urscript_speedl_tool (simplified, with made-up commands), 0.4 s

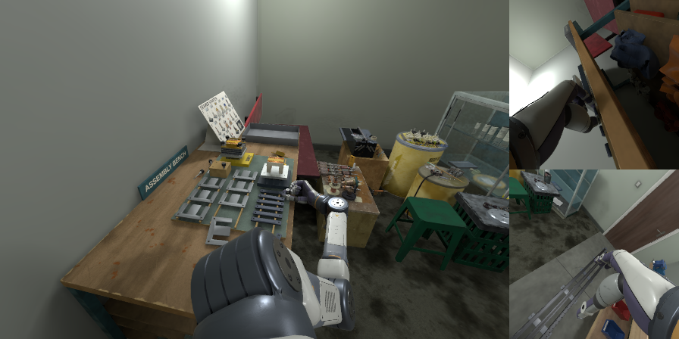R 570 278 -19, 0 100 0, 99 0 12, 96, tips 15 -12 123, 21 106 124, 4 106 125, -13 107 122, -28 104 102. L 128 544 696, -96 14 24, -24 1 -97, 3, tips 15 -35 124, 16 -61 125, 6 -44 72, -10 -40 64, -21 -39 58. Base. Head 83 31. Camera 565, 0 52 85, 100 0 0

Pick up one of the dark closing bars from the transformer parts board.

right: speedl(in_tool([0.000, 0.000, 0.000, 0.00, 0.00, 0.00]), a=5)
right: rq_move(0)
right: set_thumb([0.000, 0.000, 0.000])
right: set_index([0.000, 0.000, 0.000])
right: set_middle([0.000, 0.000, 0.000])
right: set_ring([0.000, 0.000, 0.000])
right: set_little([0.000, 0.000, 0.000])
left: speedl(in_tool([-0.036, 0.001, -0.005, 0.00, 0.00, 0.00]), a=5)
left: rq_move(255)
left: set_thumb([0.000, -0.006, -0.004])
left: set_index([0.001, 0.005, -0.004])
left: set_middle([0.000, -0.001, -0.011])
left: set_ring([0.000, 0.000, -0.009])
left: set_little([0.000, 0.000, -0.006])
set_base([0.000, 0.000, 0.000])
set_head([0.00, 0.00])
